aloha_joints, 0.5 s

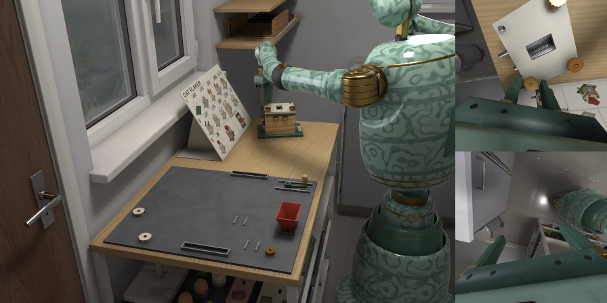R joints 116 101 -87 124 -132 134 -84, 324 -464 209, 1 0 -100, -86 50 0, 110. L joints 95 2 -74 42 114 -119 88, 640 64 129, 0 0 -100, -15 99 1, 36. Torso joints 262. Base. Camera -637 1408 772, 68 -59 -43, -67 -74 -5
[1.653, 0.028, -1.287, 0.740, 1.992, -2.075, 1.531, 0.33, 2.023, 1.757, -1.523, 2.172, -2.297, 2.334, -1.472, 1.00, 0.262, 0.000, 0.000, 0.000]

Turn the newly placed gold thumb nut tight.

[1.654, 0.027, -1.287, 0.740, 1.993, -2.077, 1.532, 0.00, 2.023, 1.757, -1.523, 2.172, -2.297, 2.334, -1.473, 1.00, 0.262, 0.000, 0.000, 0.000]
